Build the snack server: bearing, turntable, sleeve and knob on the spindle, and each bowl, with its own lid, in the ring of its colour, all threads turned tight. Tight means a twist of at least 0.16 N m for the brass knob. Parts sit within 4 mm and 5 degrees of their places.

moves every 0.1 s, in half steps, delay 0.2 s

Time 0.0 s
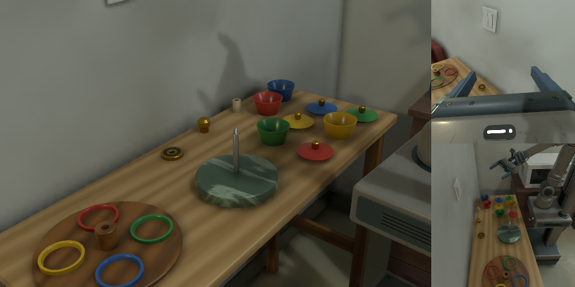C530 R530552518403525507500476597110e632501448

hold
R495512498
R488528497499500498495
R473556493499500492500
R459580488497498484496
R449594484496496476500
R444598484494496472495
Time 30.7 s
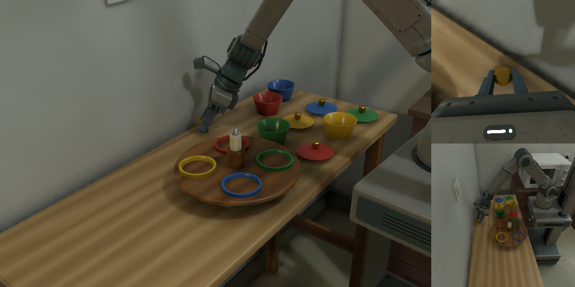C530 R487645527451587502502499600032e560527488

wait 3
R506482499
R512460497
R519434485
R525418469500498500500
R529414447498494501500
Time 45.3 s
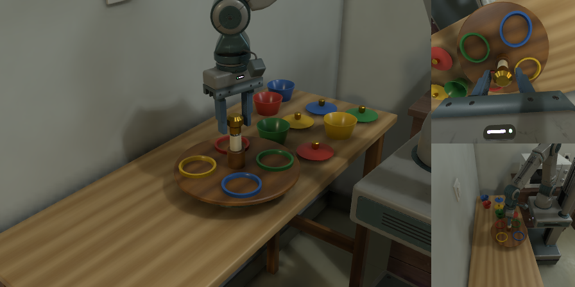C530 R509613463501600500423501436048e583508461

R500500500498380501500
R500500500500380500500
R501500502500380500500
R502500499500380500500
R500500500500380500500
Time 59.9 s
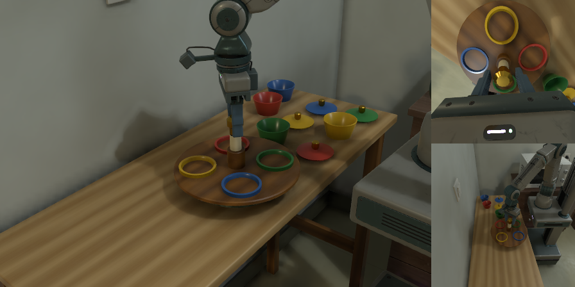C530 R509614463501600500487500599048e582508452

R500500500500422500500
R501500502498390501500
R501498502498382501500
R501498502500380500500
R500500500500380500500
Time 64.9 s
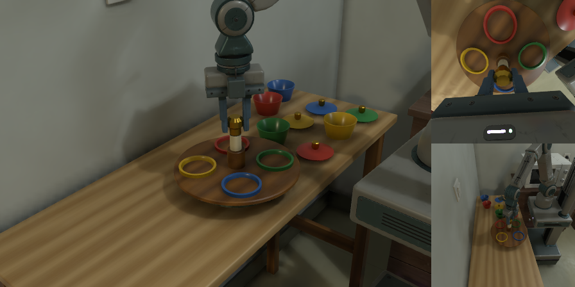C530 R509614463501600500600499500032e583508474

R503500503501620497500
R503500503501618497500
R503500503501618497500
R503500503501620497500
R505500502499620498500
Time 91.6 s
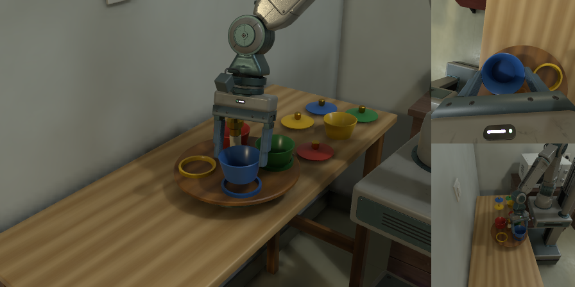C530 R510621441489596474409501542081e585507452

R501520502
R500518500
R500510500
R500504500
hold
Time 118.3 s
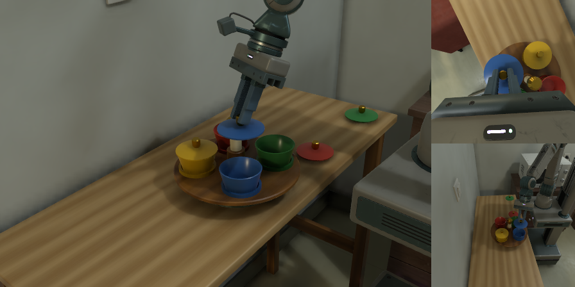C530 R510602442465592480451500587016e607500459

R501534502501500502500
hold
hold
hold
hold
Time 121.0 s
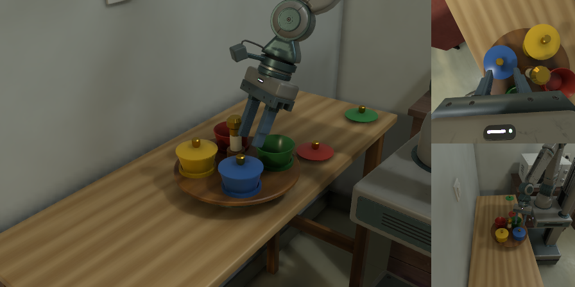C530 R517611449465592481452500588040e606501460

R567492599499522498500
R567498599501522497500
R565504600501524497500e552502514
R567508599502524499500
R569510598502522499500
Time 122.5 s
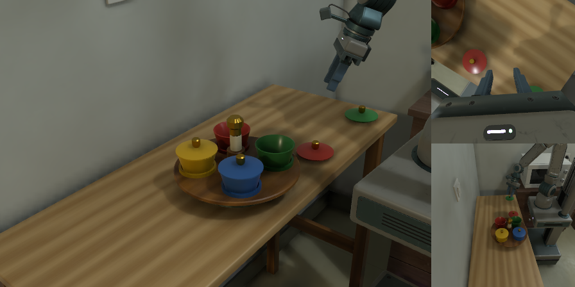C530 R569615520462593503508500600040e629500468

R582550568501520497500e369518551
R580554556504516498500e388528568
R568548537502510499500
R549536520502504499500
R525520506
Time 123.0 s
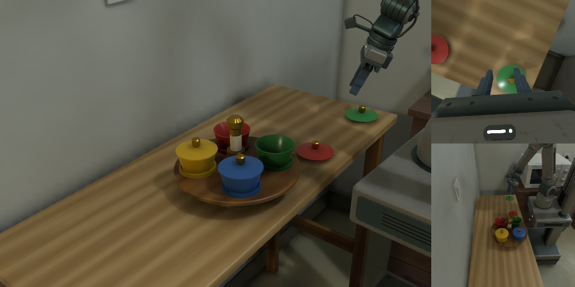C530 R589627538465593510525500597040e602503479

R509508500
hold
hold
hold
R499514498498502501500
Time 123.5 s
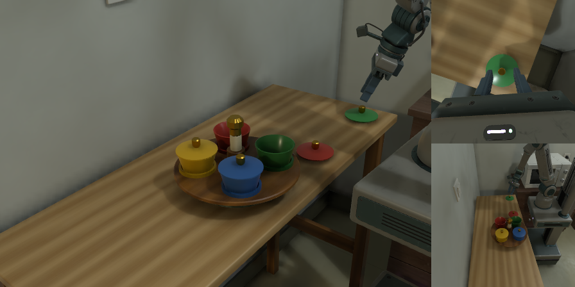C530 R596632540465593511527499596040e597506486

R498528495
R496538495
R495536498
R496530500
R496522502
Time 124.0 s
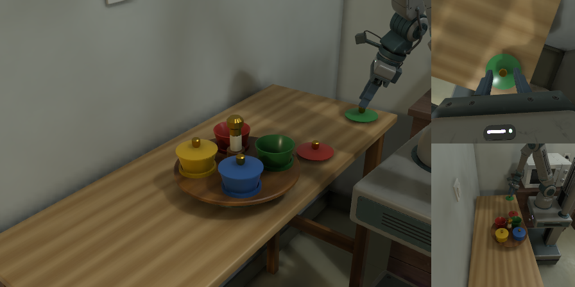C530 R596638540465593510528500596040e594508491

hold
hold
hold
R500500500498500501460
hold
R500500500500500500500
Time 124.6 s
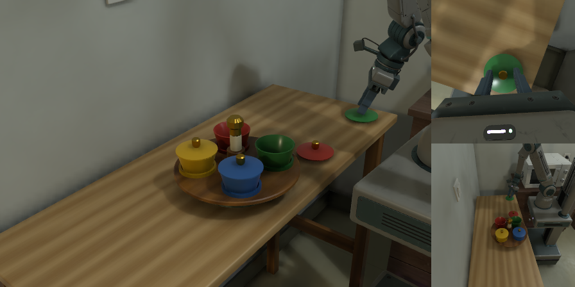C530 R595641540465593510528500596040e590511496

hold
hold
hold
hold
hold
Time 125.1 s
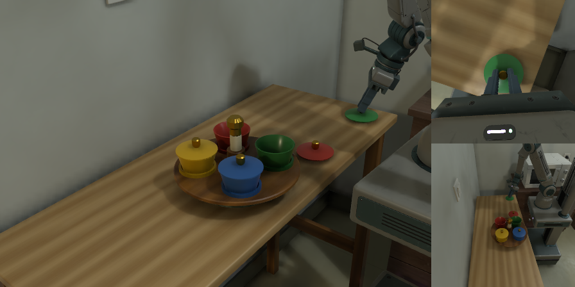C530 R595641540465593510528500596017e590511496

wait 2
R500480500
R494456496
R476432482500496500500
R458422466500492500500
R440426450500488500500
R429438440498484501500
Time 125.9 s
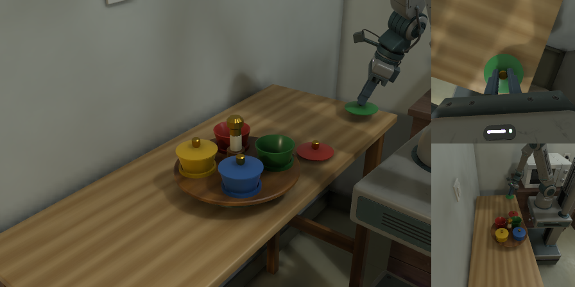C530 R593634539465593510527500596017e596506486

R419452434498480501500
R415460429498478501500
R415466424500480500500
R417470424498480501500
R418476421498480501500
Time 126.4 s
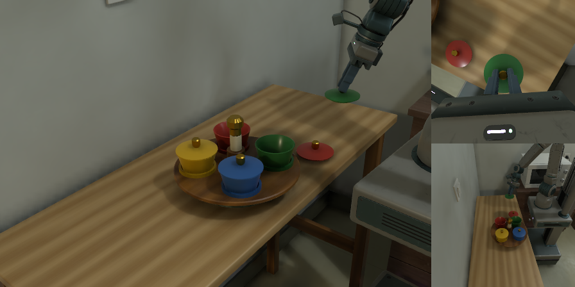C530 R575619524464593504512500599017e626500469

R418478421498480501500
R419482418498480501500
R421484417499478503500
R422490415498478501500
R424492411498480501500
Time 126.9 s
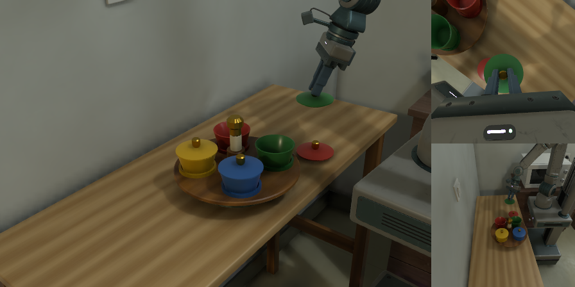C530 R554613504464593498495500600017e629500467

R427494408498480501500
R433496405500480500500
R442500401500482500500
R453506403498484501500
R474508419498490501500
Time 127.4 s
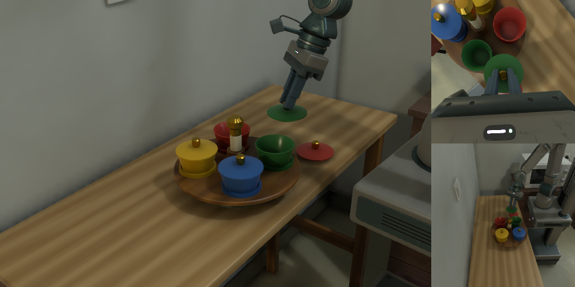C530 R535611482465593491476500597017e620499465

R490508443498494501500
R497504470
hold
hold
hold
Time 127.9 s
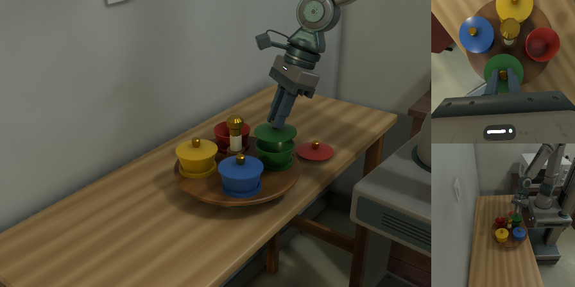C530 R529613464465593488468501595017e615499463

R500500500
R500502500
R501512502502502499500
R502524505
R502528505
R502524504503500501500
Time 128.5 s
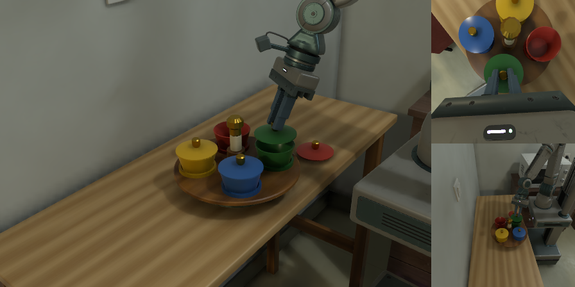C530 R529614464465593488469500595017e614500463

R501518502
R500516500
R500510500
hold
hold
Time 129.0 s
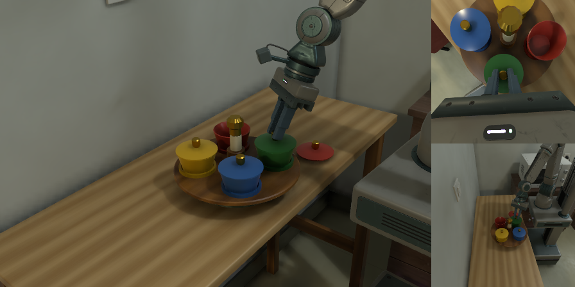C530 R529620465465593489469499595017e609500462

R500502500500500500523
hold
hold
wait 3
R509484505
R519470513500498500500
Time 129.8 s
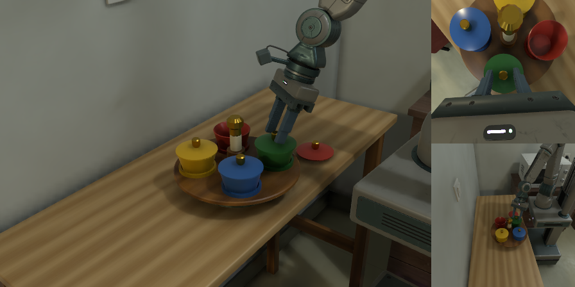C530 R529620465465593489469499595040e608500462

R536478532500490500500
R548500546500480500500
R551518554498472501500
R547524551498466501500
R545530550500462500500
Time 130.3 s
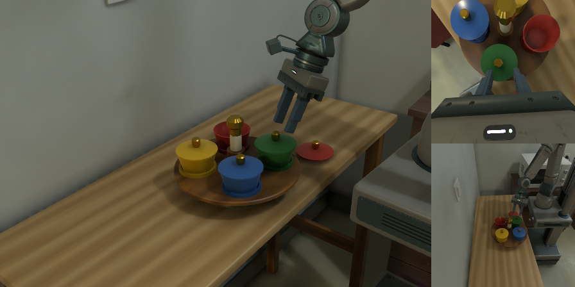C530 R535617470466593487463499593040e616499464

R542534549500462500500
R544536548500462500500
R543536546500462500500e439510510
R543536546500462500500
R540536545500464500500
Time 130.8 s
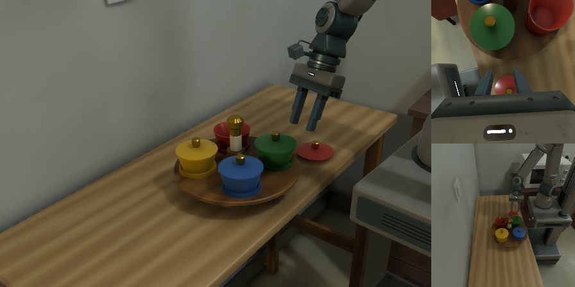C530 R547624483471592475436501577040e609500467

R534534542500474500500
R527528530500484500500
R516516515502492499500
R507506506
hold
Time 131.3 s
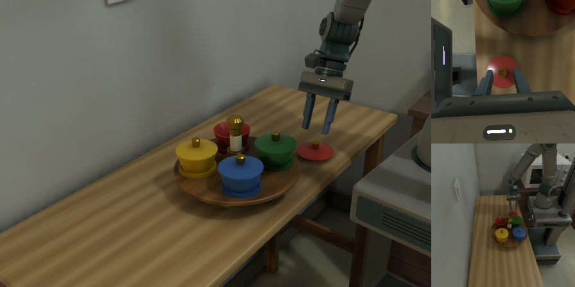C530 R556633493478592468419501558040e595504472

hold
R498514496
R498526495
R495534494
R498532495
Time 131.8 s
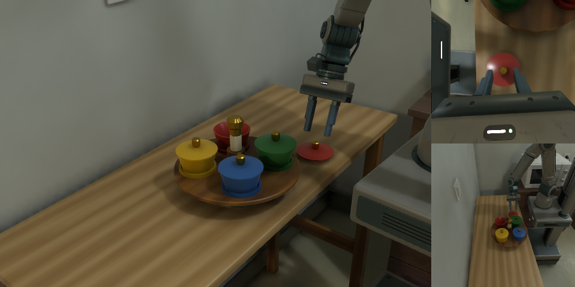C530 R557635493479592468418501557040e593504472

R498526495
R498520496
hold
hold
hold
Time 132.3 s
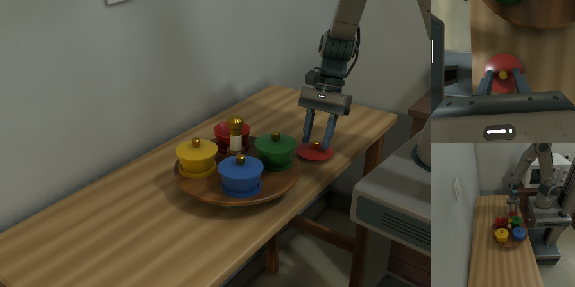C530 R556642492479592468418501557040e585508475

R500500500499500498460
hold
hold
hold
hold
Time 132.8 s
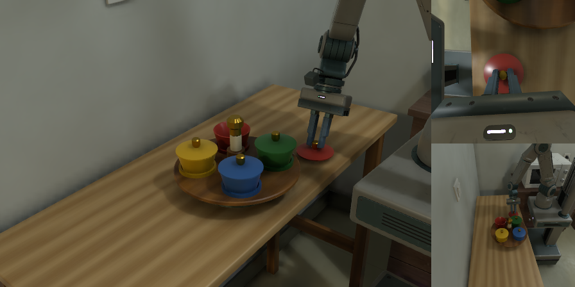C530 R556642492479593468418502557017e584508475

hold
R500478500
R497452499
R488420499499508503500
R476400496499520503500
R456396491498528501500
R437404487500534500500
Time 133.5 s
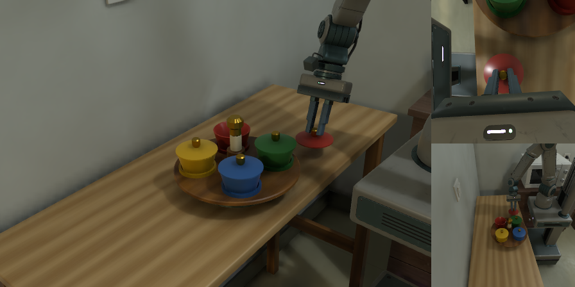C530 R554631492477592469420501560017e594504471

R414424484500538500500
R397442481500538500500
R387464479498538501500
R383484479498538501500
R384500478499538503500
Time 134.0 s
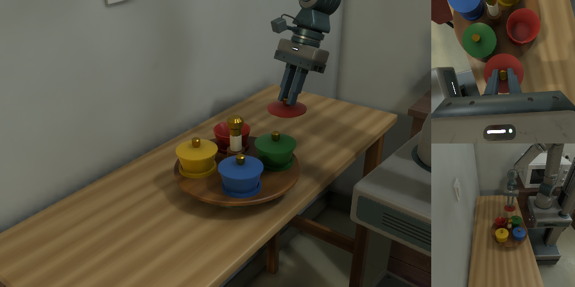C530 R535611488470593477442501581017e612500467

R389512478499534503500
R413520483501524502500e427520474
R440520490500514500500
R470514496
hold
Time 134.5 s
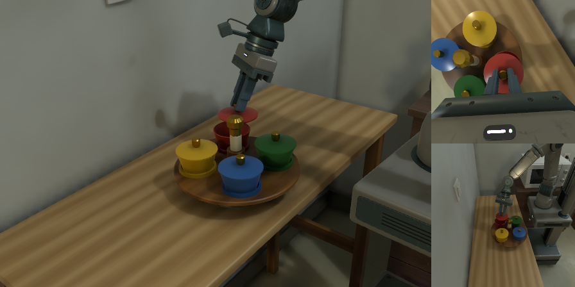C530 R509612483464592486465500594017e594503462

R500500500
hold
hold
R502512504
R502524504
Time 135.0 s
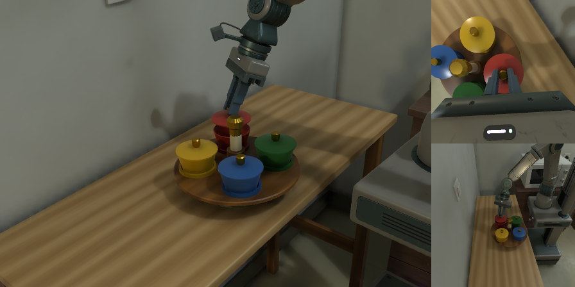C530 R506613483464592487466500594017e590505460

R502528504
R501522502502502499500
R503518501
R502516499
hold
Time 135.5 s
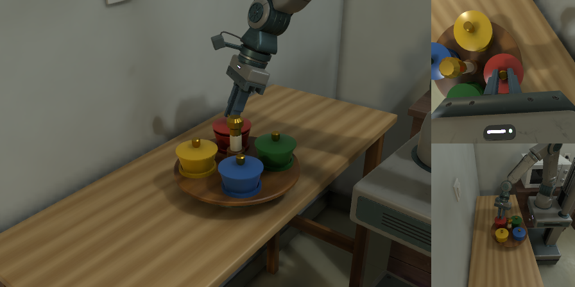C530 R506618483464593488467500594017e587506461

hold
R500500500
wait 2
R501500502500500500523
hold
R500500500
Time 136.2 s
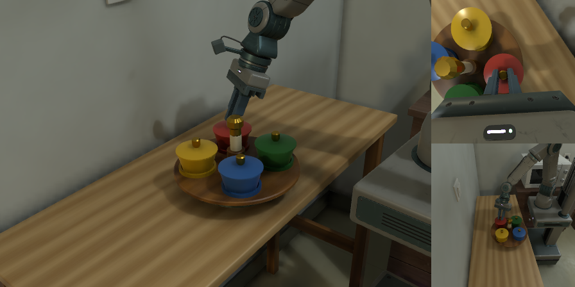C530 R507620483464593488467500594017e586506461

hold
hold
hold
R503482503
R508460503500500500513
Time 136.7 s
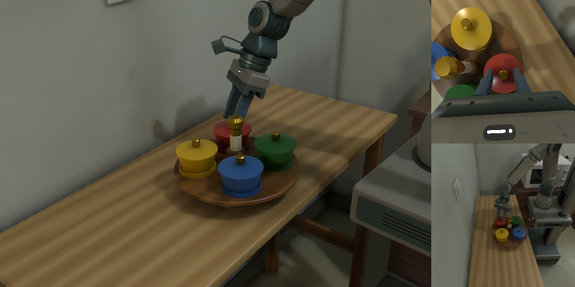C530 R507620483464593488467500594040e586506461

R516430506
R523412507500498500523
R528402509
R529408511500500500506
R524426509
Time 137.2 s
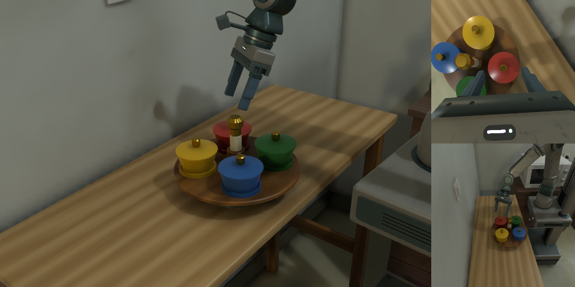C530 R510606484464593487467500594074e596503461

R519450507
R511476504
hold
R500500500
hold
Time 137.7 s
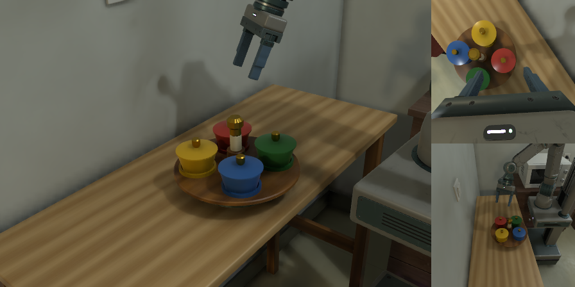C530 R515592486464592488467500594080e610500464

hold
hold
hold
hold
hold
